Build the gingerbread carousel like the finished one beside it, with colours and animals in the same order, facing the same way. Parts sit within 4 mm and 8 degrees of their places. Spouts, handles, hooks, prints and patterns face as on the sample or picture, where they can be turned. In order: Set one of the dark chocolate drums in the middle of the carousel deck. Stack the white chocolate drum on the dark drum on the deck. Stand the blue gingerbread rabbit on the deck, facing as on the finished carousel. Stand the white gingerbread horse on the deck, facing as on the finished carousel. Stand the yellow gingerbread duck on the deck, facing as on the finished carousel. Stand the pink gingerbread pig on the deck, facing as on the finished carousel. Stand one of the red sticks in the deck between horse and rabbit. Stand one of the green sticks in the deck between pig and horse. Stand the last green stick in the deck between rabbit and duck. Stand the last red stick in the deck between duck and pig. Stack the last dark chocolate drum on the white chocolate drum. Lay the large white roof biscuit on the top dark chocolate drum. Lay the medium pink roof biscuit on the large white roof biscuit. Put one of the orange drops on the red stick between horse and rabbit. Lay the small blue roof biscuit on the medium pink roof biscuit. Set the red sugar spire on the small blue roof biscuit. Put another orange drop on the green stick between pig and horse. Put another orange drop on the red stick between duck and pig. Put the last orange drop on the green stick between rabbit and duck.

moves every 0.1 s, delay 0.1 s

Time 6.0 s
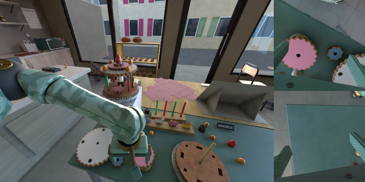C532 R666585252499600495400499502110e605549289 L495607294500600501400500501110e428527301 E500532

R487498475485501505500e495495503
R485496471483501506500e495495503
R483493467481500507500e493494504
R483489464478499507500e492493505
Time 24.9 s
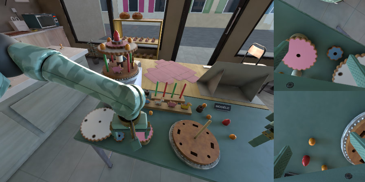C541 R623601287500600500404500471110e638539217 L495603295500600501400500501110e428522302 E500541

R498502506503499501496 L500502504502502500497
R496506515506498502488 L502505509504504500489
R493512528509497503500 L503509516508506500500
R490516538512496504490 L504511523511508499492
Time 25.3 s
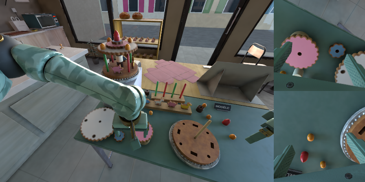C541 R622603292498600506405500469098e638539218 L496604298500600505400500505099e428523302 E500541

R488518544515495506500 L505513526513509498500
R487519547516495507490 L506514527514510498492
R488519548517495507500 L506514528515511497500
R488519548517494507490 L506513528515511497491
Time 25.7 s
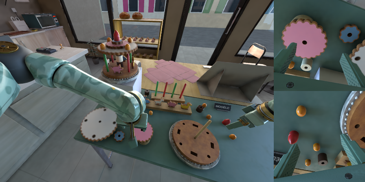C541 R617611312489596526407499463078e638543227 L498610309504597524402500519083e430528303 E500541

R487518548516494507500 L506513527514511496500
R487518547516495507491 L507513527514511495492
R487517545515495508500e494512526 L507513528514510495500
R489516541514495507497 L507513527513510495493
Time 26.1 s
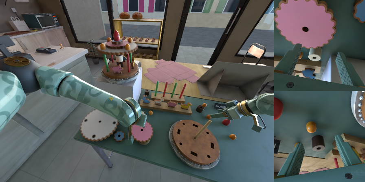C542 R613620332476586545411499455059e637549238 L501616321515589542406500535066e427537304 E500541

R492511532511497505500 L507512526513510494500
R495508520508498504500 L506511523512510494497
R497502510 L505508517509508495500
L503505511506505496500
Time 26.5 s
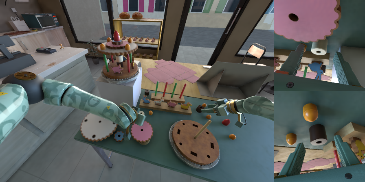C542 R610625344468577556413500450056e634555247 L504622332528579554412499548056e423547304 E500541

R500499500
L500500501
hold
hold
R499502501
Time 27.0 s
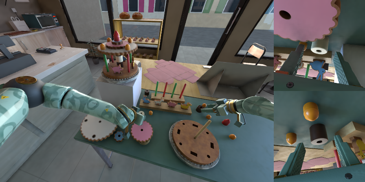C542 R610625345468576556413500450056e634555248 L505623334532577556414500550056e421550303 E500541

R498506504500501500500
R496511507
R495515510
R494516511
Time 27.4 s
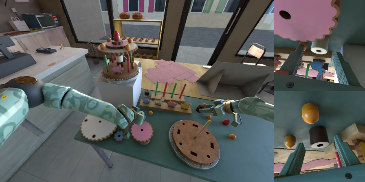C542 R609628347469576556413500451056e633557250 L505623334532577556414500550056e421550303 E500541

R494514510
R496509507
R498505503
R499502501
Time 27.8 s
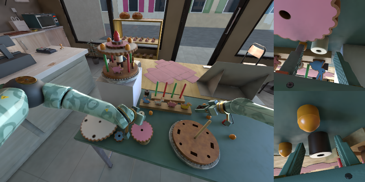C542 R607634351469577556413500451056e630561255 L505623334532577556414500550056e421550303 E500541

hold
hold
R500499499500500500478
hold
hold
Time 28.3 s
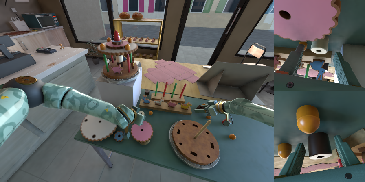C542 R607634351469577556413500451047e630561256 L505623334532577556414500550056e421550303 E500541

hold
hold
R500499500500500500497
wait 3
R499496499 L501501502
R499491499 L503503506
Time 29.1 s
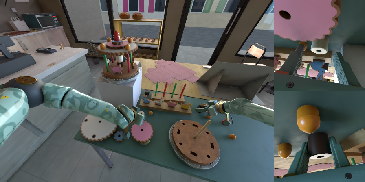C542 R607634351469577556413500451037e630561256 L505623335532577556414500550056e421550303 E500541

R500484500 L505507509501500500500
R500478500 L506512512
R500472500 L506514512
R500470499 L506513510
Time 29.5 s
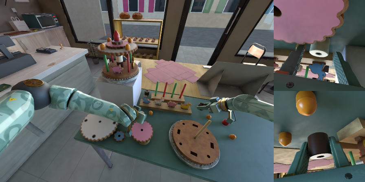C542 R607627351469577556413500451037e631558254 L507627339532576556414499550056e424553303 E500541

R500476499 L504510506
R500484500 L502505504
R499492500
L500500500
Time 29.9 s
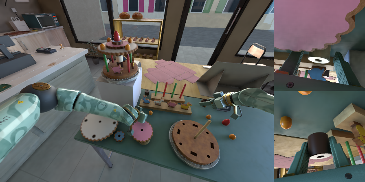C542 R606618351469577556413500451037e633555252 L508631342532576556414499550056e427556303 E500541

hold
R500499499 L500500499500500500478
hold
hold
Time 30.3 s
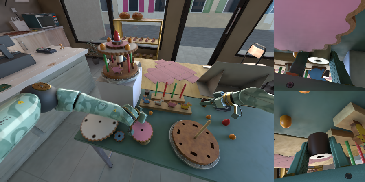C542 R606618351469577556413500451037e633555252 L509631342532576556414499550037e427556303 E500541

hold
hold
L500499500500500500497
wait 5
L500499499
hold
L499498499
hold
hold
R498492497500498500500 L500495499
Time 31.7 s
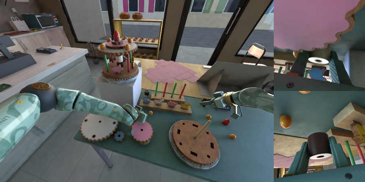C542 R606618351469577556413500451037e633555252 L508630342532576556414499550037e427556303 E500541

R495484493500495500500 L501489499
R492472488500491500500 L505481497500502500500e502484502
R489463484500488500500 L510474494500504500500e503478503
R488457482500487500500 L517469489500507500500e506476503
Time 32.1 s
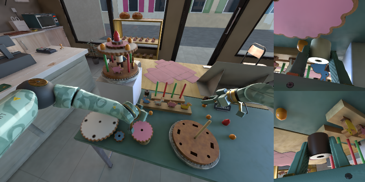C542 R604609348463577553418500443037e634553250 L510625341533576555415499552037e427553304 E500541

R486455481500485500500 L524466486500510500500
R486454480500485500500 L528465484500512500500
R486456479500485500500 L530466482500513500500
R483464475500484501500 L529467483500513500500
